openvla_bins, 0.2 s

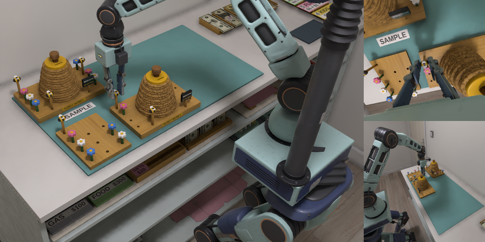R -212 -98 1462, -5 74 67, 74 -42 53, 24. Base. Camera 1021, 5 -74 -67

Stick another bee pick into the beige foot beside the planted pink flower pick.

128 129 129 128 128 128 26 128 128 128
